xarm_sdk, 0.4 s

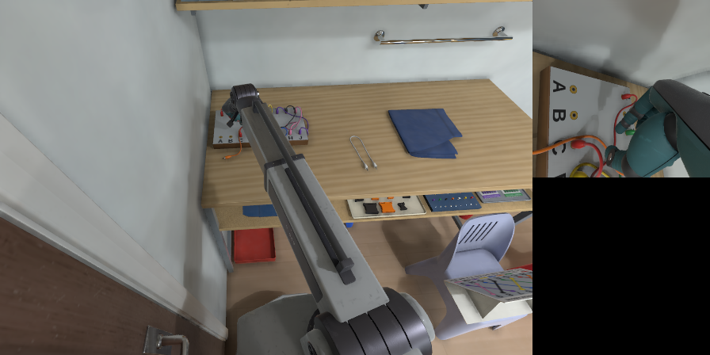R 818 215 938, 24 -27 -93, 71 71 -3, 4, tips 15 31 122, 16 64 122, 6 36 87, -9 31 78, -19 32 70. Base. Head -5 53. Camera 28 166 1606, 60 -5 -80, -8 -100 0
arm.set_servo_cartesian([817.9, 214.6, 937.7, -178.4, 21.0, 135.7])
arm.set_gripper_position(41)
arm.move_thumb(14.9, 30.9, 121.6)
arm.move_index(15.6, 64.4, 122.2)
arm.move_middle(6.1, 36.2, 86.6)
arm.move_ring(-8.6, 31.5, 78.0)
arm.move_little(-18.6, 31.9, 70.4)
base.move(0.0, 0.0, 0.0)
head.move(-4.6, 53.2)

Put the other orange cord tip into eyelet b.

arm.set_servo_cartesian([774.0, 234.1, 937.7, -177.2, 11.0, 122.3])
arm.set_gripper_position(44)
arm.move_thumb(15.1, 30.5, 121.4)
arm.move_index(15.2, 64.9, 122.2)
arm.move_ring(-8.5, 30.6, 77.5)
arm.move_little(-18.3, 32.0, 70.8)
base.move(0.0, 0.2, 0.0)
